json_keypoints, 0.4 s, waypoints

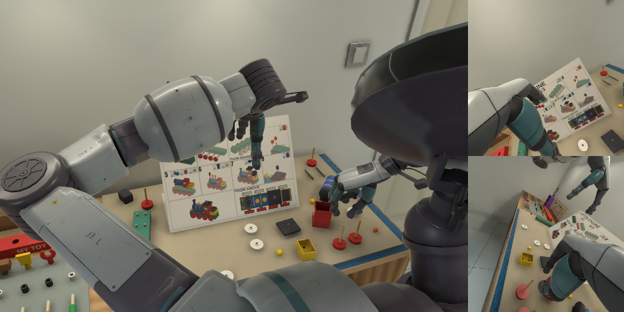R 550 -223 124, 4 11 -99, 43 90 12, 8, tips 22 38 153, 24 77 154, 9 54 93. L 683 22 301, 0 0 -100, -100 0 0, 119, tips 22 14 152, 30 -130 154, 6 -130 154. Base. Camera -66 326 822, 78 -28 -56, -33 -94 2
{"right": {"points": [544.7, -237.1, 243.5, 543.9, -235.9, 122.8, 555.7, -211.1, 126.1], "thumb": [21.8, 37.5, 152.7], "index": [23.9, 76.9, 154.2], "middle": [8.5, 54.4, 92.8]}, "left": {"points": [683.2, 22.3, 420.7, 613.6, 22.2, 300.8, 752.6, 22.3, 300.7], "thumb": [21.6, 13.5, 151.9], "index": [29.9, -129.7, 153.6], "middle": [5.8, -130.2, 154.5]}, "base": [0.0, 0.0, 0.000]}

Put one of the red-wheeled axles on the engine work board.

{"right": {"points": [525.6, -232.2, 208.0, 524.1, -234.3, 87.0, 536.0, -205.3, 90.4], "thumb": [21.7, 35.6, 153.8], "index": [23.6, 80.9, 155.0], "middle": [8.6, 54.4, 93.0]}, "left": {"points": [683.2, 22.2, 420.7, 613.6, 22.1, 300.8, 752.6, 22.2, 300.6]}}
